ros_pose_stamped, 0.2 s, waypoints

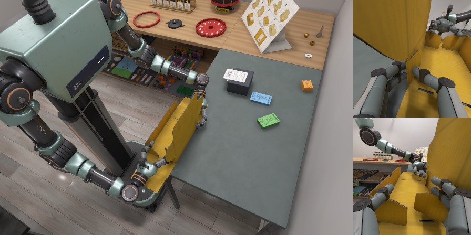R 364 -35 901, 5 100 -3, 99 -5 11, 78, tips 0 -47 145, 12 47 147, -12 47 147. L 448 154 856, 22 -92 -31, -97 -23 0, 1, tips 0 8 140, 12 -10 143, -12 -10 144. Base. Camera 718 -389 1764, -33 49 -81, 90 42 -11
right_pose: {position: {x: 0.3636, y: -0.0350, z: 0.9005}, orientation: {x: -0.494, y: -0.521, z: -0.530, w: 0.451}}
right_gripper: {position: 0.0777}
right_thumb: {thumb_x: 0.0000, thumb_y: -0.0475, thumb_z: 0.1453}
right_index: {index_x: 0.0115, index_y: 0.0473, index_z: 0.1467}
right_middle: {middle_x: -0.0115, middle_y: 0.0474, middle_z: 0.1465}
left_pose: {position: {x: 0.4481, y: 0.1541, z: 0.8564}, orientation: {x: 0.635, y: -0.504, z: 0.459, w: 0.364}}
left_gripper: {position: 0.0009}
left_thumb: {thumb_x: 0.0000, thumb_y: 0.0080, thumb_z: 0.1403}
left_index: {index_x: 0.0115, index_y: -0.0096, index_z: 0.1435}
left_middle: {middle_x: -0.0115, middle_y: -0.0103, middle_z: 0.1436}
base: {forward: 0.0000, left: 0.0000, turn_left: 0.000}

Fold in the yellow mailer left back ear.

right_pose: {position: {x: 0.3614, y: -0.0379, z: 0.8875}, orientation: {x: -0.502, y: -0.515, z: -0.525, w: 0.455}}
right_gripper: {position: 0.0845}
right_thumb: {thumb_x: 0.0000, thumb_y: -0.0520, thumb_z: 0.1450}
right_index: {index_x: 0.0115, index_y: 0.0475, index_z: 0.1466}
right_middle: {middle_x: -0.0115, middle_y: 0.0533, middle_z: 0.1458}
left_pose: {position: {x: 0.4490, y: 0.1499, z: 0.8556}, orientation: {x: 0.634, y: -0.504, z: 0.458, w: 0.366}}
left_gripper: {position: 0.0027}
left_thumb: {thumb_x: 0.0000, thumb_y: 0.0101, thumb_z: 0.1393}
left_index: {index_x: 0.0115, index_y: -0.0111, index_z: 0.1424}
left_middle: {middle_x: -0.0115, middle_y: -0.0117, middle_z: 0.1426}
base: {forward: 0.0000, left: -0.0002, turn_left: -0.001}
